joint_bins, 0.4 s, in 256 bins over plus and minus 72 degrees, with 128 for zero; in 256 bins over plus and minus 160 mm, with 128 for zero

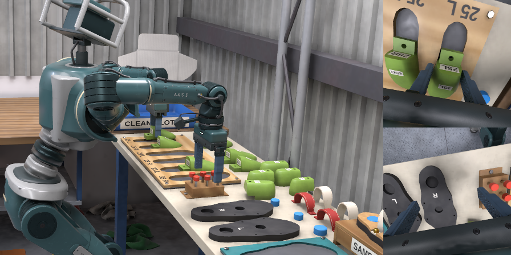R joints 46 122 -45 121 112 -84 7, 250 -481 115, 1 0 -100, 1 100 0, 110. L joints 85 52 -79 126 91 -97 70, 357 178 45, 0 -1 -100, 7 100 -1, 51. Torso joints 255. Base. Camera -469 -1900 633, 41 88 -24, 91 -41 5

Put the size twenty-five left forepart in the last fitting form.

128 128 128 128 128 128 128 255 127 128 127 129 126 129 128 96 128 128 128 128
